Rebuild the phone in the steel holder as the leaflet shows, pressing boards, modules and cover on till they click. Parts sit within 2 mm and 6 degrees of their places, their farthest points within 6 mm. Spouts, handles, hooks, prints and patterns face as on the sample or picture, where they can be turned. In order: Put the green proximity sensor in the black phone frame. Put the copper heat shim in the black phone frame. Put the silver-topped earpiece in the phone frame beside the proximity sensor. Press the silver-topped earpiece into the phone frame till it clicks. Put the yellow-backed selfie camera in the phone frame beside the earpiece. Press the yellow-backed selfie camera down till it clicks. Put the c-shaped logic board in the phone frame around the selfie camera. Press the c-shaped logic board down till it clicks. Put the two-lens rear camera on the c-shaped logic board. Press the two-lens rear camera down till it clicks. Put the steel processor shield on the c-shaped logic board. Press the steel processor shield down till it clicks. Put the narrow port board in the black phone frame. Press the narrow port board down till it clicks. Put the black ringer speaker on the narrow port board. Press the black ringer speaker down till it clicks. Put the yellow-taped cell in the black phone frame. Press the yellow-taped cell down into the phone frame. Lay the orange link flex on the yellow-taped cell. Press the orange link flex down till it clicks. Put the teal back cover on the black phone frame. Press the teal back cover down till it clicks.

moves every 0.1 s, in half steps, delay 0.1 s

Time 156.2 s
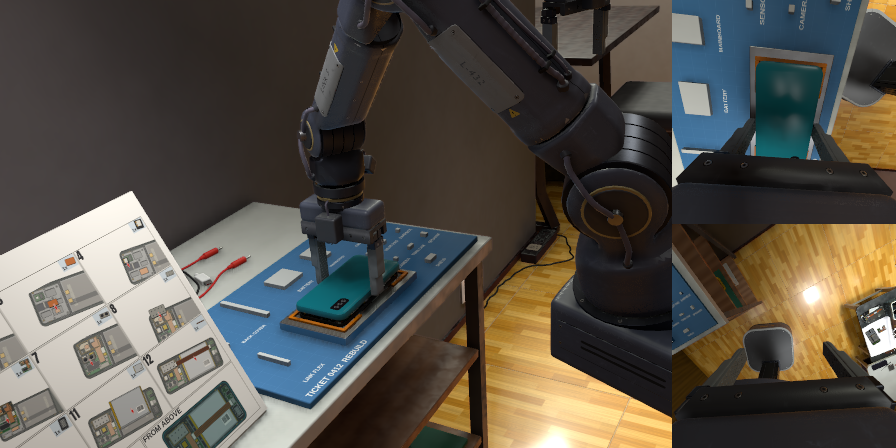C523 R591577578500600500583500556110e653501534 L488631497500600500585500447079e509515447

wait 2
L502504499499500498500
L501510497498502497500
L501510497
L501506497497500499500
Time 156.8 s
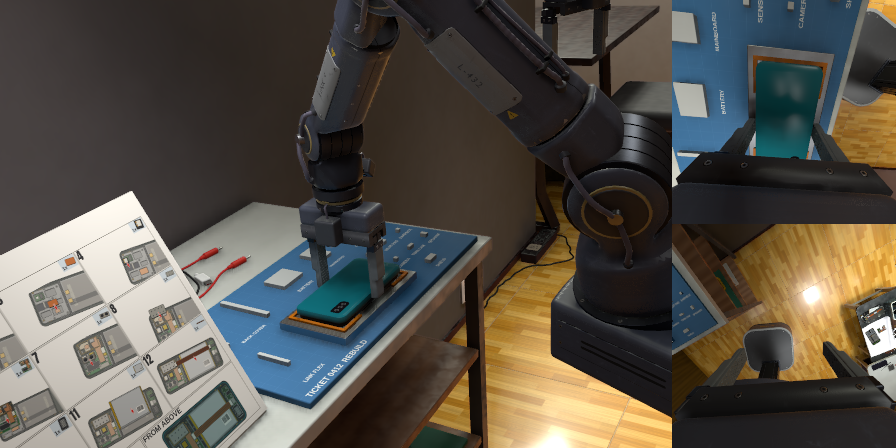C523 R591577578500600500583500556110e653501534 L488632497502600499584498446079e508516448

hold
L502502499500500500500
hold
hold
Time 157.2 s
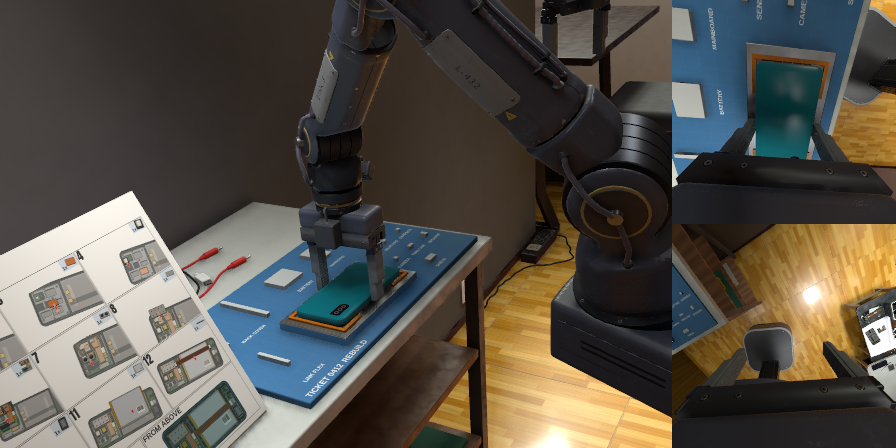C523 R591577578500600500583500556110e653501534 L488633497502600498584497446079e507517449

hold
L502498499500500500505
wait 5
L502496499
L502492499
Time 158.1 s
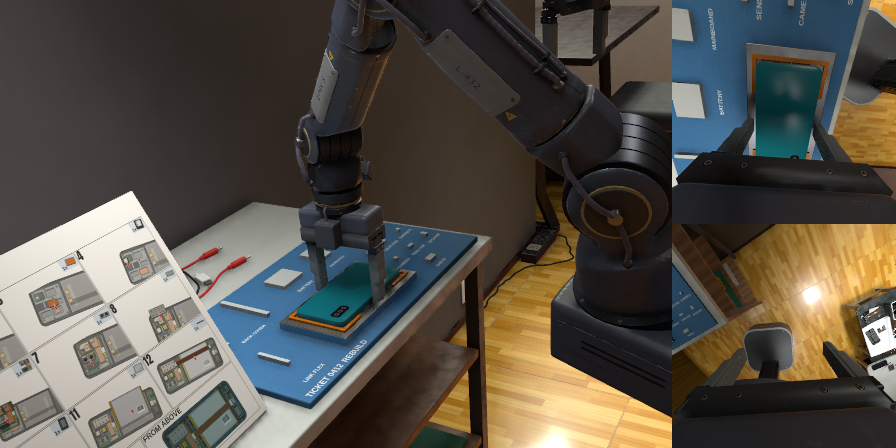C523 R591577578500600500583500556110e653501534 L488633497502600498584497446084e508517449

L502488499
L502486499
L502486499
hold
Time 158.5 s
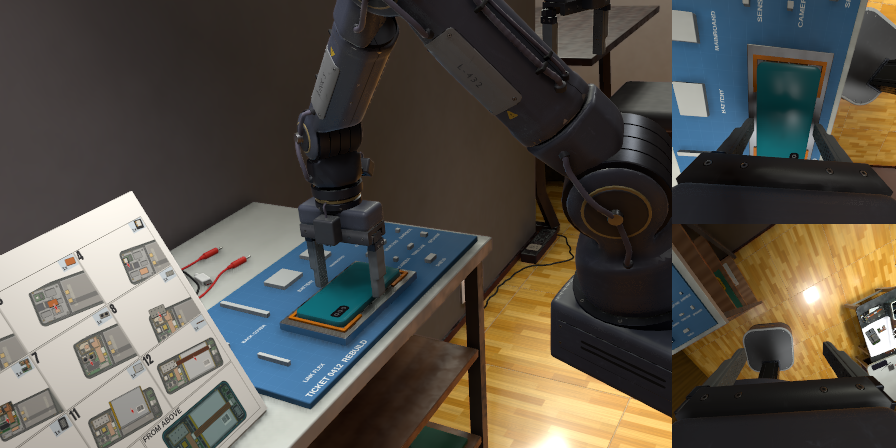C523 R591577578500600500583500556110e653501534 L488631497502600498584497446084e509515448

hold
hold
L502500499500500500460
L502498499500500500460
L502498499501500502460
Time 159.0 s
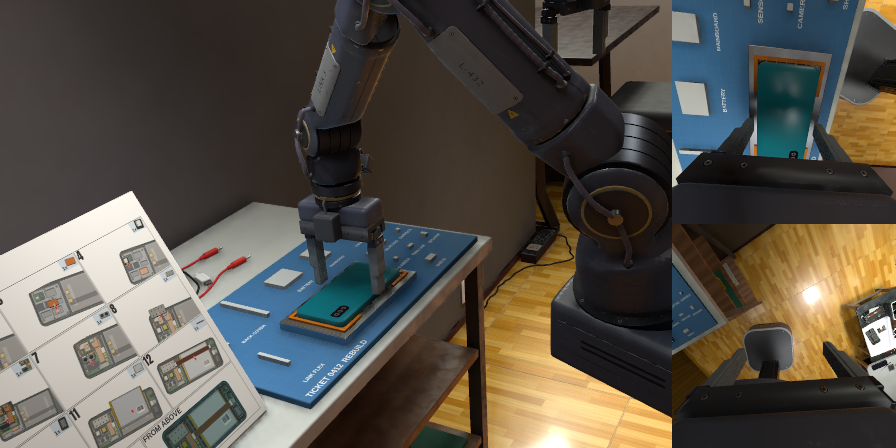C523 R591577578500600500583500556110e653501534 L488630497502600498584497446077e509515448

L502498499501500502462
hold
hold
hold
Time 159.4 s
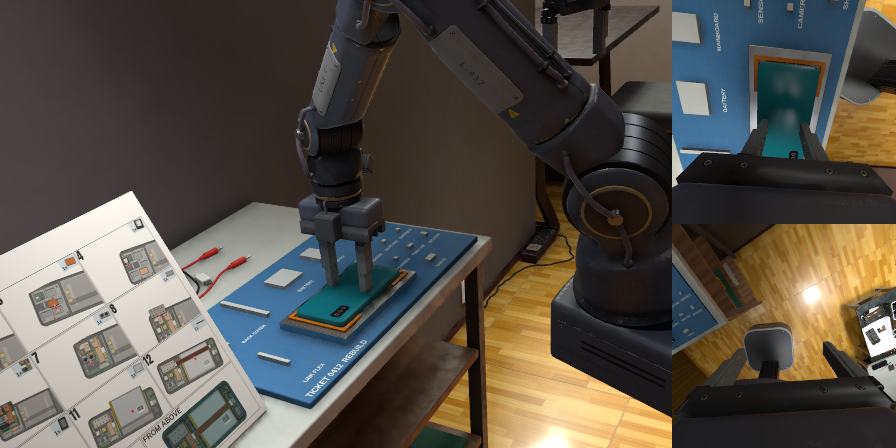C523 R591577578500600500583500556110e653501534 L488630497501600499584498446039e509515448

hold
L502500499
L502502499502500503500
L502506499
L502508499
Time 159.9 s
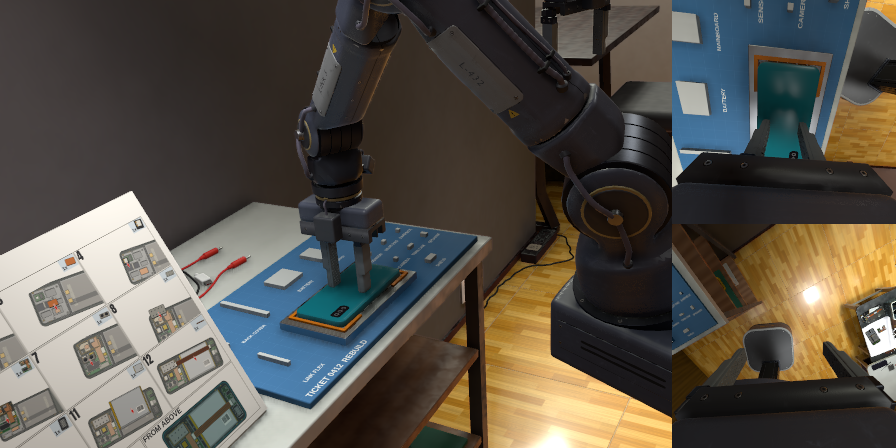C523 R591577578500600500583500556110e653501534 L488631497500600499584499446039e509515448

L502516499
L502526499
L502532499
hold
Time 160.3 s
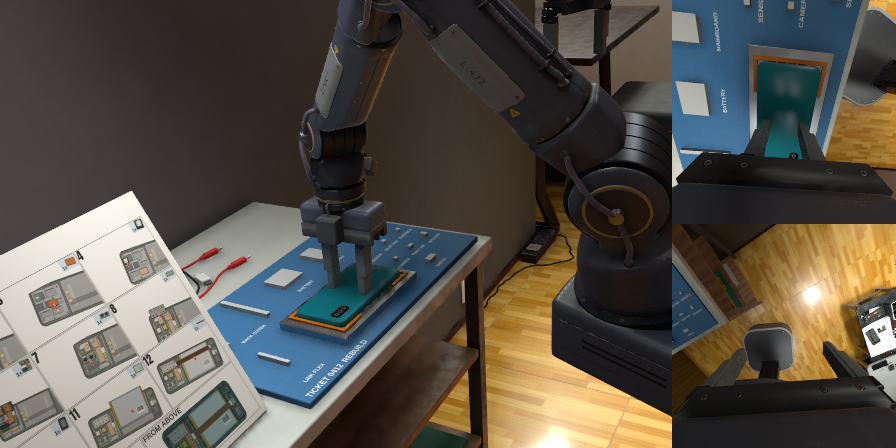C523 R591577578500600500583500556110e653501535 L488632497500600499584500446039e509515448

hold
L502506499
L502484499
L502480499
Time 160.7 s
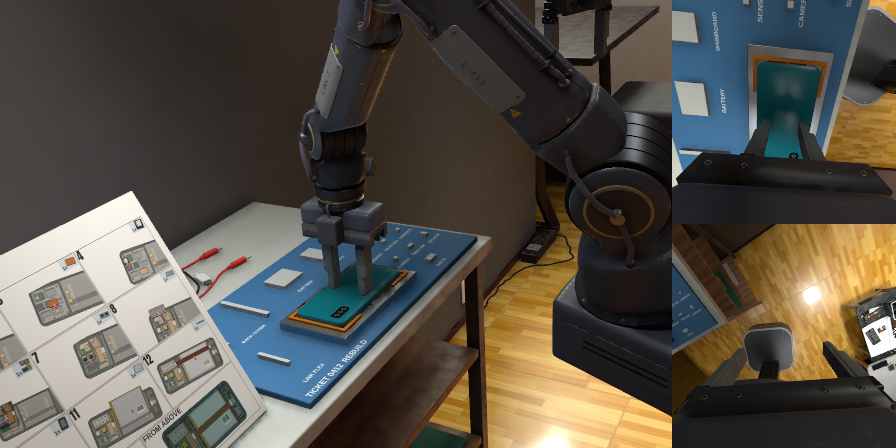C523 R591577578500600500583500556110e653501535 L488631497500600499584499446039e509515448

hold
hold
hold
L508486493501500502540
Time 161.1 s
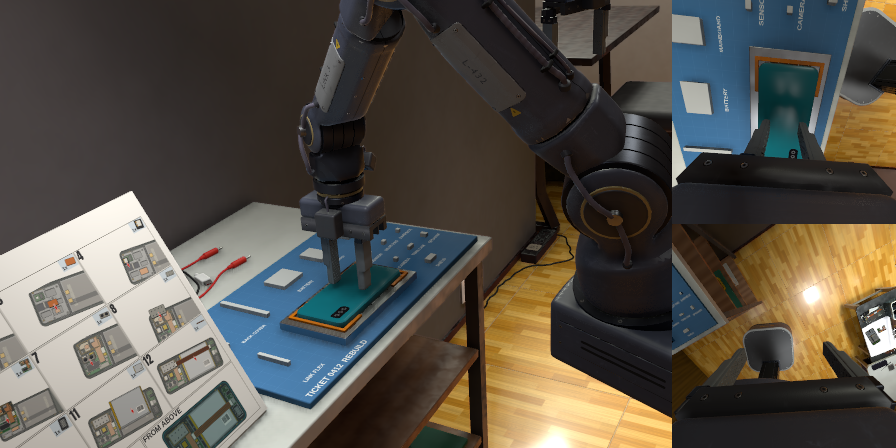C523 R591577578500600500583500556110e653501534 L488629497500600499584500446039e510514447

L518472487501500502540
L534448479500500500540
L546430472500500500540
L553422468500500500540
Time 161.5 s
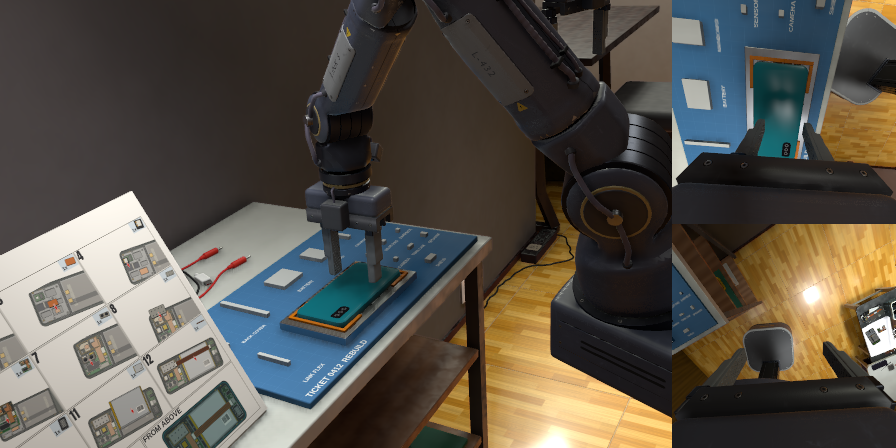C523 R591577578500600500583500556110e653501534 L493622494500600500584500446068e520508441

L552424466500500500535
L542440472
L529462482
L512484493
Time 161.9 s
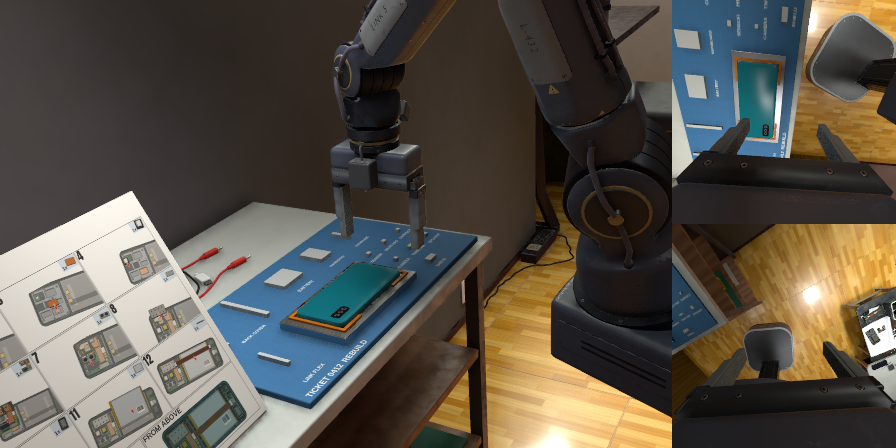C523 R591577578500600500583500556110e653501534 L502608488499600500584501446109e534501433

L503494498499500498500
hold
hold
hold
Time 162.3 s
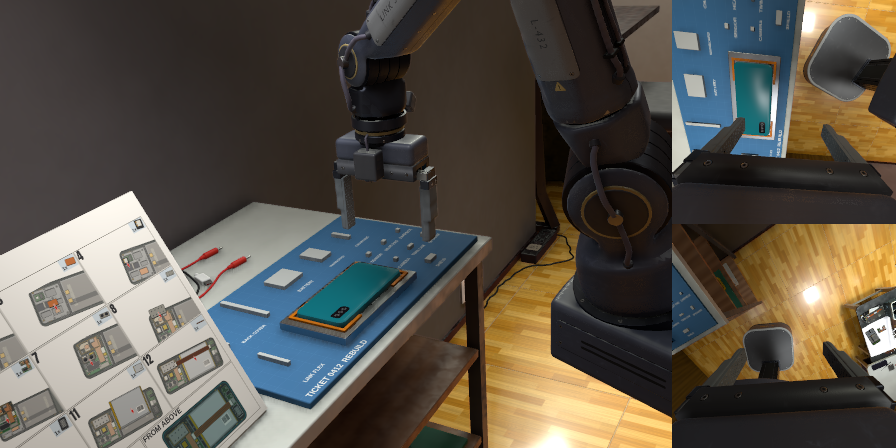C523 R591577579500600500583500556110e653501534 L503607488500600500584500446110e534501433

hold
hold
hold
hold
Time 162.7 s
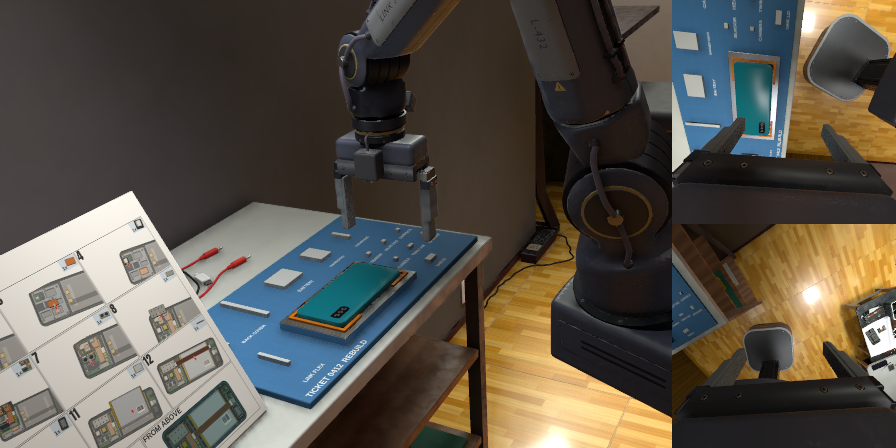C523 R591577578500600500583500556110e653501534 L503607488500600499584500446110e534501433

hold
hold
hold
hold
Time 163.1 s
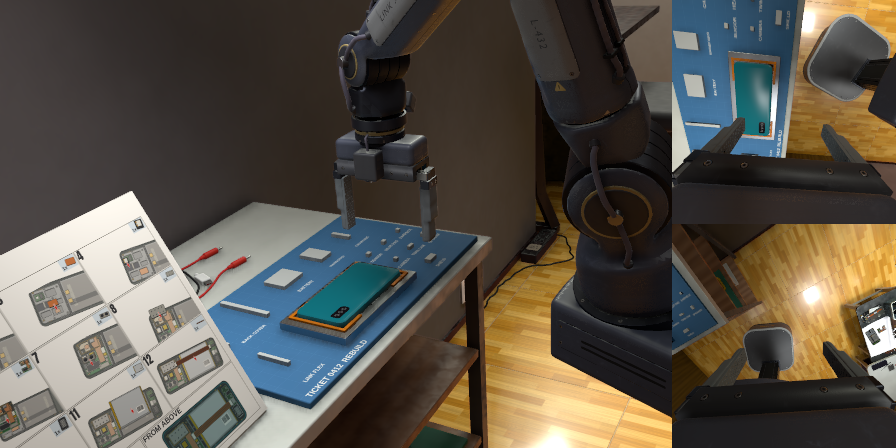C523 R591577578500600500583500556110e653501534 L503607488500600499584500446110e534501433

done
